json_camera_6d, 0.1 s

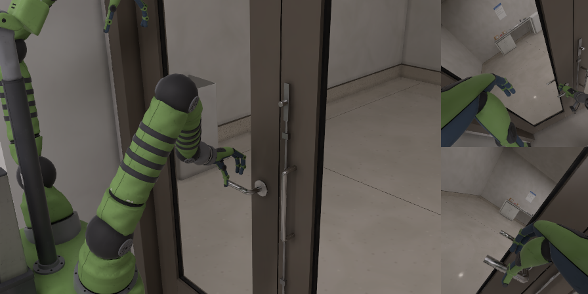R 39 101 1813, 33 73 60, 69 -62 37, 50, tips 15 8 146, 23 73 144, 6 74 144. L -300 -382 1670, 3 91 40, -77 28 -58, 118, tips 15 27 141, 23 -110 144, 6 -110 144. Camera 1891, -3 -91 -40
{"right": {"position": [0.039, 0.101, 1.813], "rotation": [-0.644, -0.290, 0.708, 0.688, -0.624, 0.370], "gripper": 0.050, "thumb": [0.015, 0.008, 0.146], "index": [0.023, 0.073, 0.144], "middle": [0.006, 0.074, 0.144]}, "left": {"position": [-0.300, -0.382, 1.670], "rotation": [0.643, 0.290, -0.709, -0.765, 0.281, -0.579], "gripper": 0.118, "thumb": [0.015, 0.027, 0.141], "index": [0.023, -0.110, 0.144], "middle": [0.006, -0.110, 0.144]}}

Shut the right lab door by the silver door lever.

{"right": {"position": [0.008, 0.074, 1.766], "rotation": [-0.644, -0.288, 0.709, 0.702, -0.591, 0.397], "gripper": 0.079, "thumb": [0.015, -0.008, 0.143], "index": [0.023, 0.090, 0.144], "middle": [0.006, 0.090, 0.144]}, "left": {"position": [-0.300, -0.382, 1.670], "rotation": [0.643, 0.290, -0.709, -0.765, 0.282, -0.579], "gripper": 0.118, "thumb": [0.015, 0.027, 0.141], "index": [0.023, -0.110, 0.144], "middle": [0.006, -0.110, 0.144]}}
